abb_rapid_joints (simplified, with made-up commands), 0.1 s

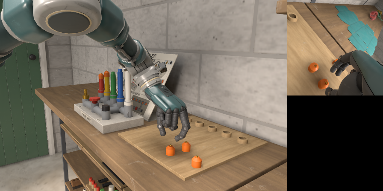R joints 63 141 -90 110 -110 83 -60, -1 -653 72, 0 0 -100, -81 -58 0, 34, tips 15 22 125, 24 71 125, 7 71 125, -10 40 66, -22 39 59. Torso joints 625. Base. Camera -563 -398 322, 93 -29 -23, -30 -95 0
MoveAbsJ [62.8,140.6,-89.7,110.3,-109.9,83.5,-59.7], v10, fine, tool0;
g_MoveTo 34.0;
Set_thumb [14.9,22.0,124.6];
Set_index [24.1,71.1,125.3];
Set_middle [6.6,71.0,124.9];
Set_ring [-10.0,40.3,66.0];
Set_little [-21.6,39.3,59.4];
Set_torso [625.2];
Set_base [0.0,0.0,0.0];

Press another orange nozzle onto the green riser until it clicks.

MoveAbsJ [62.8,139.7,-91.2,110.1,-110.6,82.9,-57.9], v80, fine, tool0;
g_MoveTo 34.3;
Set_thumb [15.0,21.8,124.6];
Set_ring [-10.0,40.3,65.6];
Set_little [-21.4,39.4,59.3];
Set_base [-0.1,0.0,0.0];
